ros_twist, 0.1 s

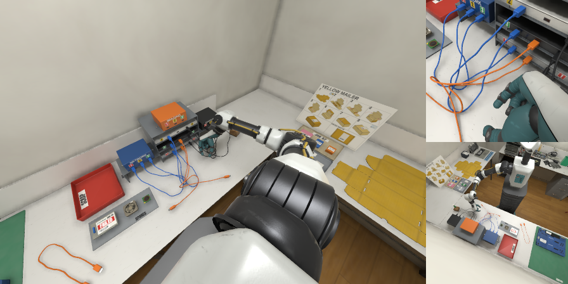R 365 -392 141, -34 45 -83, 94 23 -25, 17, tips 15 25 124, 15 70 126, 6 44 74, -10 40 66, -21 39 59. Base. Head -50 48. Camera 41 -67 748, 43 -51 -75, -77 -64 0

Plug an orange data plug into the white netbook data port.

twist: {linear: {x: -0.071, y: 0.083, z: -0.039}, angular: {x: 0.19, y: -0.07, z: 0.63}}
gripper: {position: 0.017}
thumb: {thumb_x: 0.000, thumb_y: 0.000, thumb_z: 0.000}
index: {index_x: 0.000, index_y: 0.000, index_z: 0.000}
middle: {middle_x: 0.000, middle_y: 0.000, middle_z: 0.000}
ring: {ring_x: 0.000, ring_y: 0.000, ring_z: 0.000}
little: {little_x: 0.000, little_y: 0.000, little_z: 0.000}
cmd_vel: {linear: {x: 0.000, y: 0.000}, angular: {z: 0.00}}
head: {pan: 0.00, tilt: 0.00}
